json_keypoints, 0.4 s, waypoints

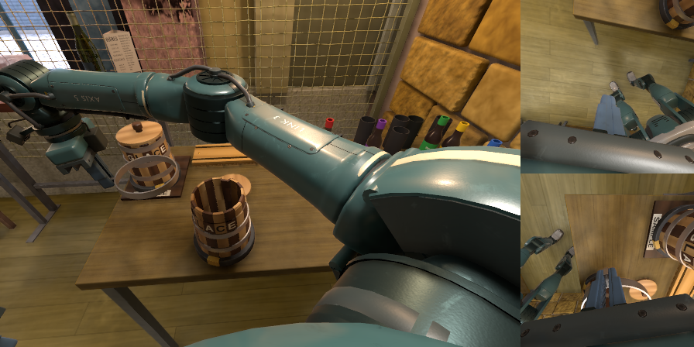R 584 -66 1085, -6 -13 -99, 90 -43 0, 7. L 341 115 1104, 5 -8 -99, -67 -74 3, 0. Base. Head -43 41. Camera 91 -57 1425, 55 -51 -66, -68 -73 0
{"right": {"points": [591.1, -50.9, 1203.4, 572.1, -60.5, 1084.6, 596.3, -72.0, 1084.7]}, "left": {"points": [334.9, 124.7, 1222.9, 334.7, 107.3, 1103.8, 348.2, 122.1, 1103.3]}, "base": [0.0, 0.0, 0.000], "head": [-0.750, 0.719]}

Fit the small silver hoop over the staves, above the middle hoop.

{"right": {"points": [610.7, -105.9, 1208.6, 591.4, -106.4, 1089.7, 602.2, -123.2, 1089.7]}, "left": {"points": [334.8, 124.8, 1222.9, 334.6, 107.3, 1103.8, 348.1, 122.1, 1103.3]}, "base": [0.1, 0.1, 0.000], "head": [-0.748, 0.720]}
